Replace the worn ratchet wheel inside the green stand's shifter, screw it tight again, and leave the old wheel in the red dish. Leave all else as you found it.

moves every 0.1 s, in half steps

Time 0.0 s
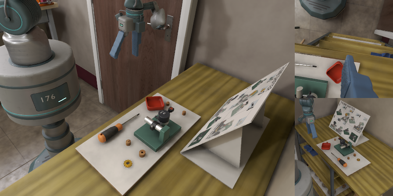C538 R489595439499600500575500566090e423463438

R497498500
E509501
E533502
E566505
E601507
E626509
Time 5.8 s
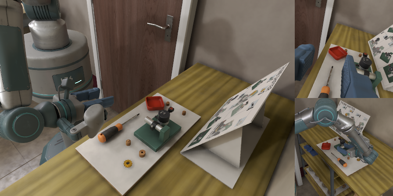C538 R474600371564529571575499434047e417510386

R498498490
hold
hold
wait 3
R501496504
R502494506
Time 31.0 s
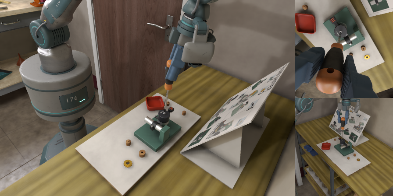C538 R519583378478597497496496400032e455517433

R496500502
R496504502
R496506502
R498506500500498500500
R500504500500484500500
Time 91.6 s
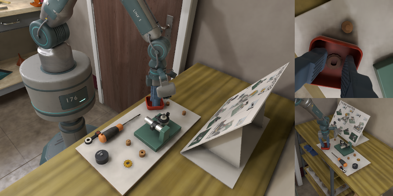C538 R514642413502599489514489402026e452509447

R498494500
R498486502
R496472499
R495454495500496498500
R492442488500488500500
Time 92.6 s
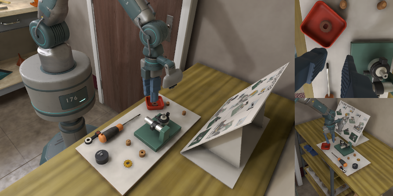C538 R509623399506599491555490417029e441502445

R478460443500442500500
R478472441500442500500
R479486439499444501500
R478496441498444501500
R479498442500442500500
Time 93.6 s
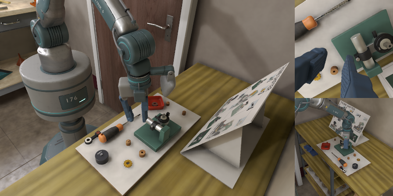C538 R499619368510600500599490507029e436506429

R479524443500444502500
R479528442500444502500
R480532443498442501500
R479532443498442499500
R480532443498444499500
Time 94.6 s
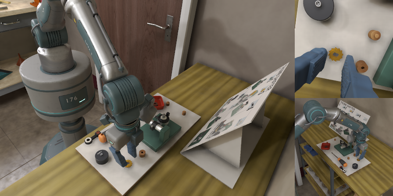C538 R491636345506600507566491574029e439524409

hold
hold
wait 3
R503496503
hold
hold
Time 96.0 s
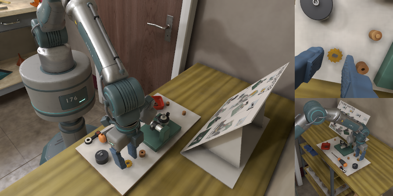C538 R491638346506600506566491574034e440524409

R500504503
R498506501
R498506501
R498506501
R498506501
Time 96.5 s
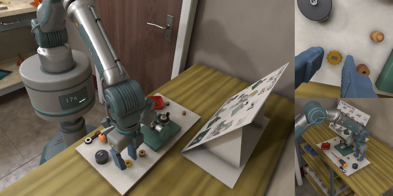C538 R491640346506600506566492574034e440525408

R500506503
R500506503
R500506503
R498506501
R498506501
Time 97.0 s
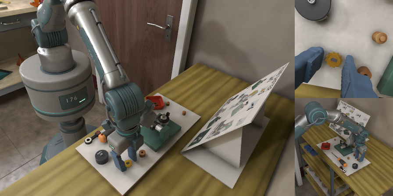C538 R491642346506600506566492574034e441526408

R498506501
R498504501
R500504503
R500502503
R498498501
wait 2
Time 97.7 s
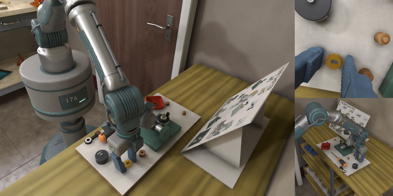C538 R491643346506600506566492574034e441527407

R500498503
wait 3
R500496503
R498496501
R496496498
R491496492
R483496483
R477496475
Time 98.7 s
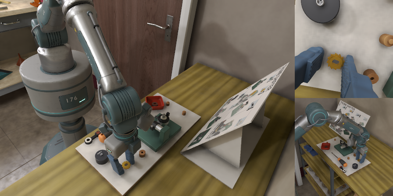C538 R489643343506600506566492574034e440527406

R474498472
R474498472
R474498472
R474496472
R472498474
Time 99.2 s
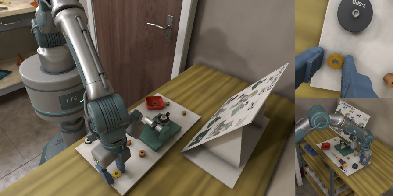C538 R482643335506600506566491574034e437529402

R475498477
R482498481
R488496489
R495496497
hold
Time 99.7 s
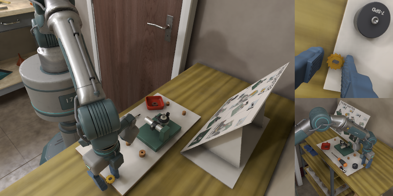C538 R479643332506600506566491574034e435530400

hold
R500498503502500499500
R500498503510500494500
R503496503517500486500
R501496502522500482500
R500496503521500481500
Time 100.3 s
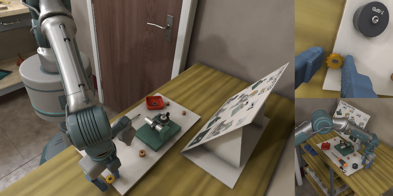C538 R479643332514598516565479573034e433534396

R498500501513500487500
R498502501
R500502503
R500496503
hold
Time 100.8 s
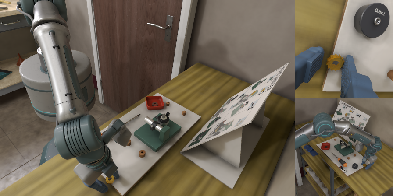C538 R479643332520596522564471571034e431536394

hold
hold
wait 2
R500498503500500500487
hold
hold
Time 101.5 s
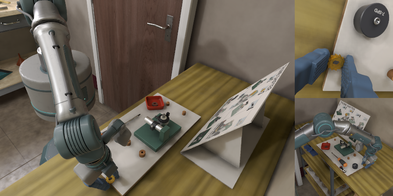C538 R479643332519596522564471571025e431536394

hold
R500498503
R500498503500500500494
hold
hold
R500488503
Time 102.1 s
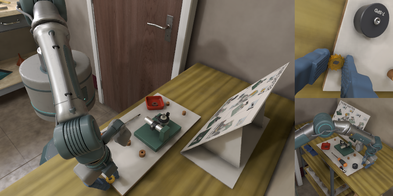C538 R479643332519596522564470571024e431536394

R500476503
R500462503
R502454506
R511448514
R523444528
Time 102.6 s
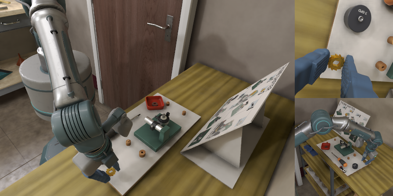C538 R480633333520596522564471571024e430532397

R543448550
R559456568
R569462578
R569462578
R569462578
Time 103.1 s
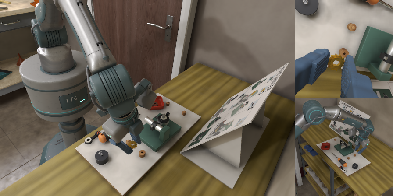C538 R496622350519596522564471571024e436522408

R568464577
R569470578
R570478580
R570488583
R570494583
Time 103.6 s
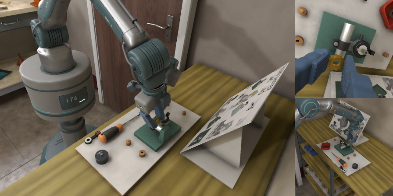C538 R513617369519596522564471571024e443516419

R570496580
R570498580
R571498581
R571498581
R569498581
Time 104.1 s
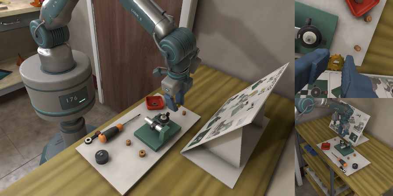C538 R534617392519596522564471571024e451517429

R565504576
R553526560
R537544542
R519542526
R508524514
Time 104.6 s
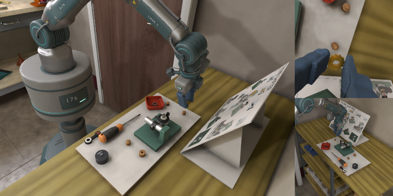C538 R546625404519596522564471571024e460521434

R502508506
hold
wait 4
R494496499
hold
hold
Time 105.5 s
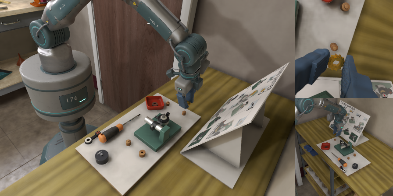C538 R546626404519596522564471571024e460522434

hold
R497504502
R496512505
R496524508
R497532510
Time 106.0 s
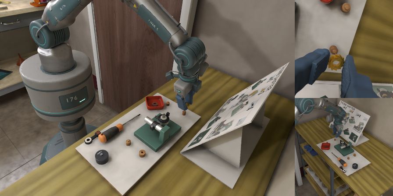C538 R546630405519596522564471571024e461522434

R499536508
R498534507
R497528502
R498516501
R497506500
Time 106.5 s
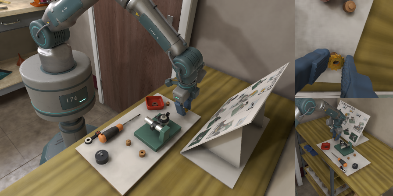C538 R546638406519596522564471571024e463526433

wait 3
R498496501
R498498501
R498500501
R498502501
R498502501
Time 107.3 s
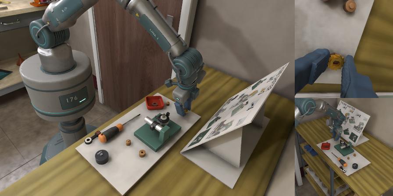C538 R546638406519596522564471571024e464526433

R498504501
R497506500
R497506500
R497496500
hold
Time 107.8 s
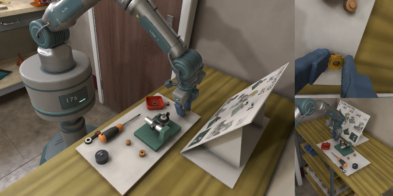C538 R546639406519596522564471571024e464527433

hold
hold
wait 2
R496498501500500500510
hold
hold
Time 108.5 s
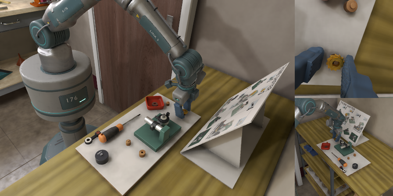C538 R546640406519596522564471571035e464527433

R498496501
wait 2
R500496503500502500500
R501496502500510500500
R503498500499520498500
R502498496497538500500
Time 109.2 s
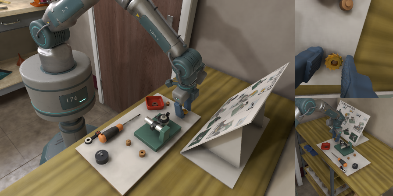C538 R547640407520596520569471567035e464526434

R503498495497554503500
R501496493497562503500
R501498493499562502500
R501498491499562502500
R500498491498562504500
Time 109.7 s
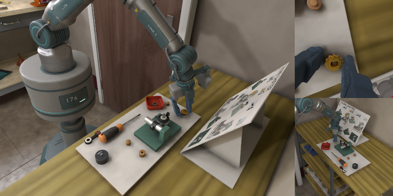C538 R548640405525597506594474523035e463522437

R499496491499562504500
R498496491499562504500
R497498492502562502500
R496498492502562502500
R493500493501562504500
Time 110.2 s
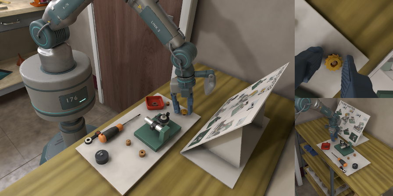C538 R548640402521597494592478469035e463522441

R494498493501560504500
R493498494501548502500
R494496497501532502500
R494496499500516500500
hold
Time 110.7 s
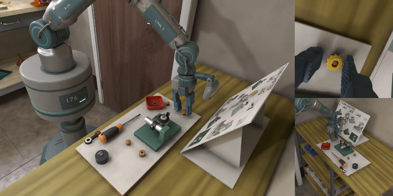C538 R547640401515598487575480438035e465523442

R497498502500500500500
hold
hold
R497496500
R497496500500500500486
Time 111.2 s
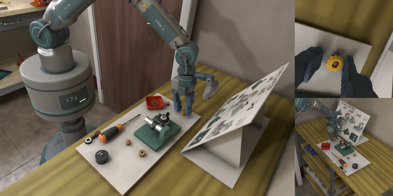C538 R547640401515598487576480437035e465523442

R496496498
hold
R496496498500500500492
hold
hold
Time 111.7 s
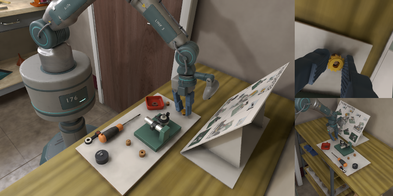C538 R546640401515598488576481437024e465523442

R497496500499500498504
hold
hold
R497486500
R497474500
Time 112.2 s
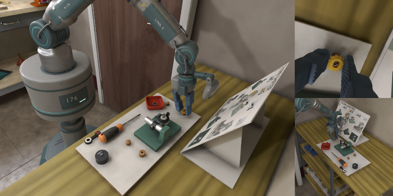C538 R546639401515598487575480437025e464522442

R496460498
R491450494
R477436482500496500500
R462426468500492500500
R446428455501490502500
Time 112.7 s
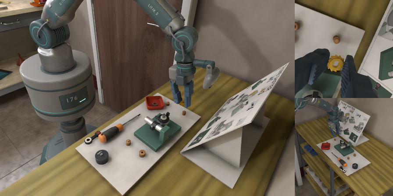C538 R541624396516598487578479441025e457515442

R437440446501490502500
R429464436500488500500
R425488434500488500500
R436508443500490500500
R453520458498492501500
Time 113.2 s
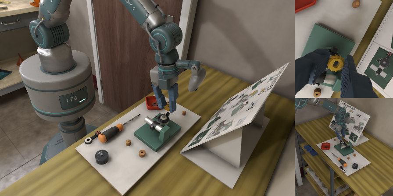C538 R524619381518598490583480448025e446508437

R472524479
R490522494
R496512502500500500500
hold
R498496501
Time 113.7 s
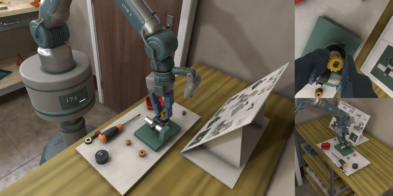C538 R522624380517598490584480450025e446509435

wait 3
R498498501
hold
R498498501
hold
hold
R498498501
R497498504
R497500504
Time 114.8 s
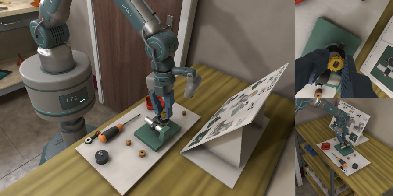C538 R522624380517598490584480450025e446510435

R497500504
R496504502
R498506501
R498508501
R498508501
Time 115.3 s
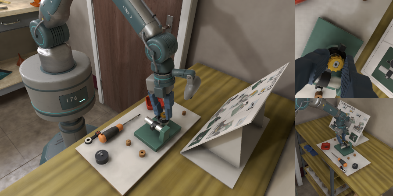C538 R522626380517598490584480450025e447510434

R498508501
R498508501
R498508501
R498508501
R498506501
R498498501
